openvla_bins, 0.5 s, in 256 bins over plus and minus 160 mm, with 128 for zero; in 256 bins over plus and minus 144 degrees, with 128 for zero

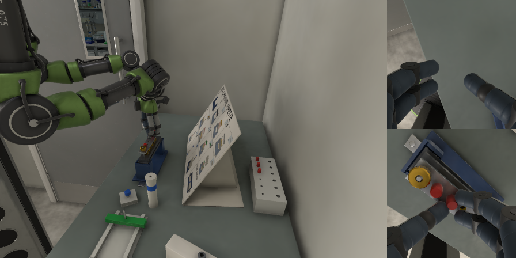R -161 15 814, 1 90 44, 62 34 -71, 5, tips 0 -11 145, 12 12 147, -12 10 146. L -204 -81 1013, -1 79 61, 85 33 -41, 26, tips 0 22 145, 12 -21 147, -12 -21 147. Base. Camera 533, 2 -88 -47

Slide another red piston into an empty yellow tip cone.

128 120 124 128 128 128 31 128 123 128 128 133 128 128 132 128 128 128 128 128 128 128 53 128 128 128 128 128 128 128 128 128 128 128 128
